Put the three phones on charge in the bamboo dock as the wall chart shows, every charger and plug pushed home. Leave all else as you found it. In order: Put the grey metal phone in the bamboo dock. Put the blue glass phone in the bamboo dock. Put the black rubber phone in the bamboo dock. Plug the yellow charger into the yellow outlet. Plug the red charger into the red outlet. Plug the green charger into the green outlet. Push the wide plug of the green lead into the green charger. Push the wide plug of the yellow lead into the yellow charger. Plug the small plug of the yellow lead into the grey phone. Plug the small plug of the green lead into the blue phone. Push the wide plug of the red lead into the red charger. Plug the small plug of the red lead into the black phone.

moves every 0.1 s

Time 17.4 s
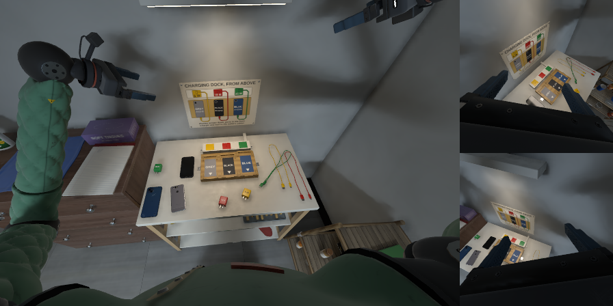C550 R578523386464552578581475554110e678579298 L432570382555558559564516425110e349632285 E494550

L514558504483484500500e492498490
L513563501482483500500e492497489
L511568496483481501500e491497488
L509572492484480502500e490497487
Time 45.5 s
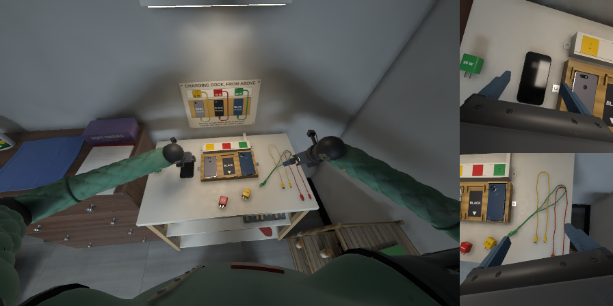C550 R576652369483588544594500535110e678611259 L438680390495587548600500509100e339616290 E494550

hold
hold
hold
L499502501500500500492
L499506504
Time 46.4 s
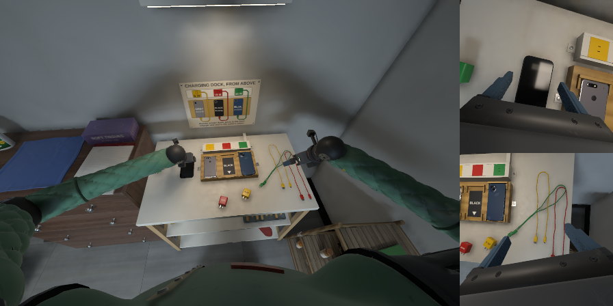C550 R576652369483588544594500535110e677612259 L437688396495587549600500509092e342619291 E494550

L498519510
L499516506e508505506
L499512501
L499509500
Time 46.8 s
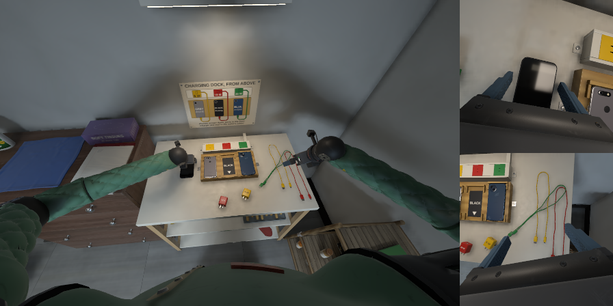C550 R576652369483588544594500535110e677612259 L437696399495587549600500509092e345621292 E494550

L499507499
L499503499
hold
L500500499500500500460
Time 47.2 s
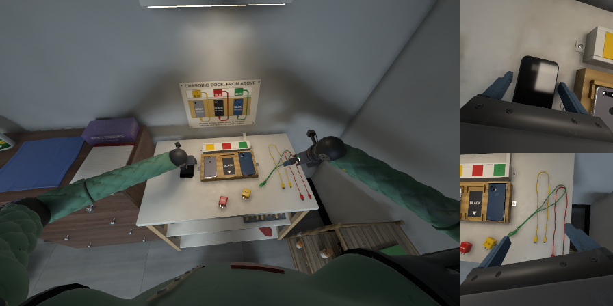C550 R576652369483588544594500535110e677612259 L437698399495587549600500509091e345622292 E494550

L500500499500500500460
L500500499500500500460
L499499499500500500460
L499499499500500500490
L499499499500500500490
L499499499500500500490
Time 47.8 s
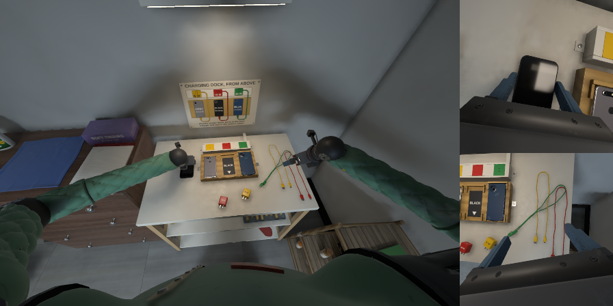C550 R576652369483588544594500535110e677612259 L437698399495587549600500509076e345622292 E494550

hold
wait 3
R496498499503497500500 L499490499
R493498498507494500500 L502481498500500498500
R488497497512489500500 L513472493498503489500
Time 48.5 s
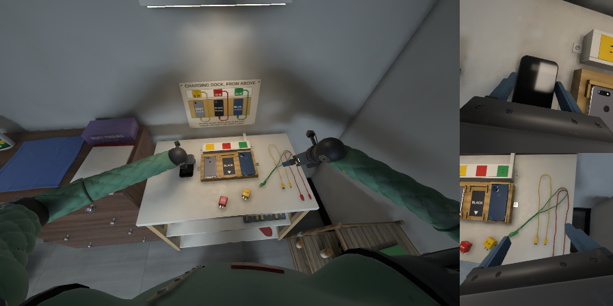C550 R575652369481586547592498539110e678611257 L437694399496587549600499509076e345621292 E494550

R482496497517484500500 L525469487496506479500
R479495497521481500500 L532469483496507473500e486490490
R478496497522479500500 L536470482496508469500e488492490
R477496497523479500500 L537470481495508467500e490494490
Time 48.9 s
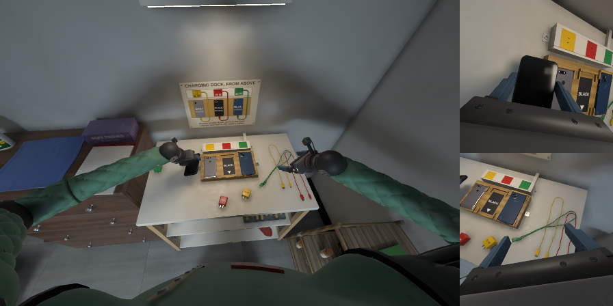C550 R568651368469573561581486557110e680608251 L448684394526586544595470502076e338617287 E494550

R477496497522480500500e497508486 L538470481494508468500
R477496497522479500500e490520481 L538470482495509468500
R478496497523479500500e487524481 L537470482495509468500
R478496497523480500500e490518489 L536470482495508468500
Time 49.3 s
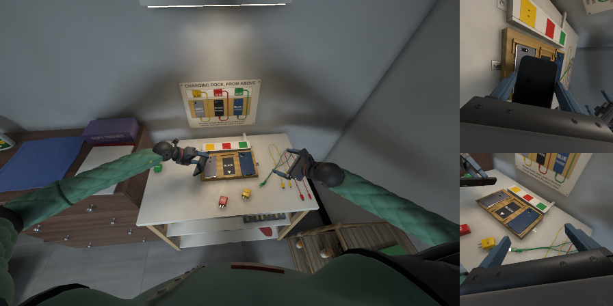C550 R557649368446549569557461572110e678614243 L467670385571563530567426496076e336616283 E494550

R477495497522480500500e497505504 L537470481495507468500e516532486
R477495497522480500500e506489522 L538470482496507469500e526546482
R478496498521480500497e513473538 L537471482496507471500e533551482
R484497498516484500500e513469542 L529476486497505479500e528539487
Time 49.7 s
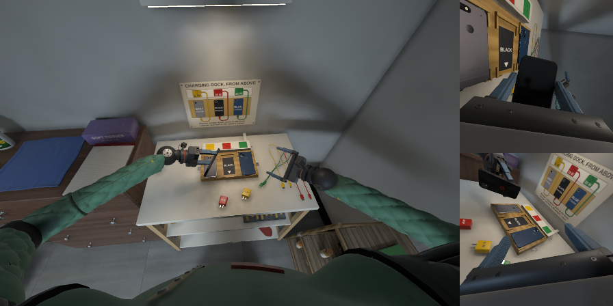C550 R547648367427527562536438570110e679611249 L483658378594528517529404497077e345632277 E494550

R490497498511489501500 L519483490498503487500e520524493
R490497497509491500500 L515486491499502491500
R490496497509491500500 L514487490499502492500
R489497497509491500496 L515486491499502492500
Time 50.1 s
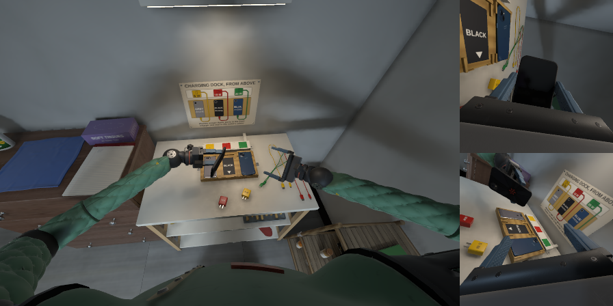C550 R543647367418518554526428564107e683599262 L490652374598513513514401498077e351640274 E494550

R489497497510491500500 L515487491499501493500
R488497497512489500500 L516486491499501494500
R488497497512489499500 L516486491499502494500
R487497497512489499500e494497525 L513488492499502495500
